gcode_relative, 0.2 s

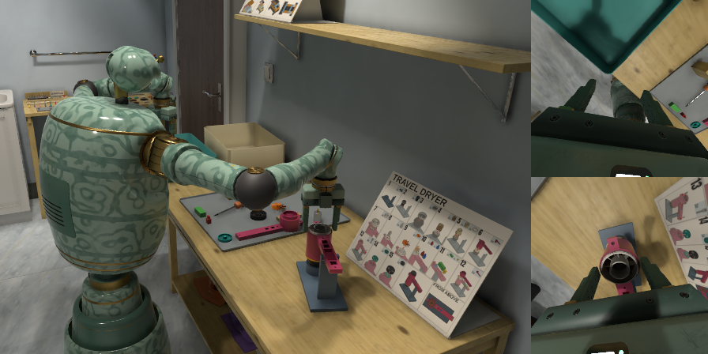R 367 -532 158, 0 0 -100, 76 -65 0, 72. L 439 301 210, 0 0 -100, 19 -98 0, 80. Base. Camera -628 -1230 792, 68 63 -38, 68 -73 3

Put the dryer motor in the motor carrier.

T1 G91 G1 X-0.8 Y-0.8 Z6.4 A0.0 B0.0 C0.0 S77.3
